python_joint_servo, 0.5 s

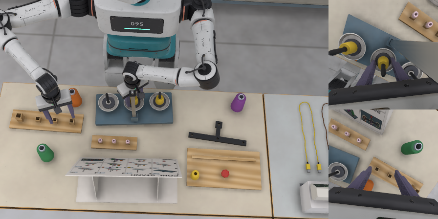R joints 106 65 -112 113 -89 76 -152, 432 -303 128, 8 3 -100, 33 -94 0, 80. L joints 94 8 -108 114 -94 72 -37, 303 -13 63, 0 0 -100, 62 -79 0, 52. Torso joints 356. Base. Camera 1084 93 1677, -42 2 -91, -4 100 4
right.servo_j([1.847, 1.132, -1.951, 1.981, -1.557, 1.330, -2.650])
right.gripper.move(0.080)
left.servo_j([1.640, 0.148, -1.893, 1.986, -1.636, 1.257, -0.639])
left.gripper.move(0.052)
torso.move(0.356)
base.move(0.000, 0.000, 0.000)

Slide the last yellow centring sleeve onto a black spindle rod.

right.servo_j([1.849, 1.132, -1.950, 1.981, -1.555, 1.333, -2.650])
left.servo_j([1.711, 0.155, -1.849, 2.010, -1.558, 1.286, -0.650])
torso.move(0.355)
